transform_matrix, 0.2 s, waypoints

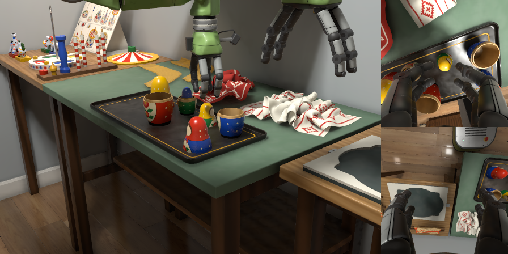R 479 -351 236, 0 0 -100, 0 100 0, 126, tips 18 -74 147, 18 74 147, -18 74 147, -18 -74 147. L 576 -4 97, 0 0 -100, -47 -88 0, 42, tips 18 29 147, 18 -29 147, -18 -28 147, -18 29 146. Camera -162 -755 399, 63 69 -36, 73 -68 -3
right matrix: -1.000 0.000 -0.001 0.479 0.000 1.000 0.001 -0.351 0.001 0.001 -1.000 0.236; gripper: 0.126; thumb: 0.018 -0.074 0.147; index: 0.018 0.074 0.147; middle: -0.018 0.074 0.147; ring: -0.018 -0.074 0.147
left matrix: 0.884 -0.467 -0.001 0.576 -0.467 -0.884 -0.004 -0.004 0.001 0.004 -1.000 0.097; gripper: 0.042; thumb: 0.018 0.029 0.147; index: 0.018 -0.029 0.147; middle: -0.018 -0.028 0.147; ring: -0.018 0.029 0.146

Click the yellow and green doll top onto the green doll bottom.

right matrix: -1.000 0.001 -0.001 0.479 0.001 1.000 0.001 -0.351 0.001 0.001 -1.000 0.235
left matrix: 0.885 -0.467 -0.003 0.575 -0.467 -0.884 -0.004 -0.005 -0.001 0.004 -1.000 0.072; thumb: 0.018 0.028 0.147; index: 0.018 -0.030 0.147; middle: -0.018 -0.029 0.147
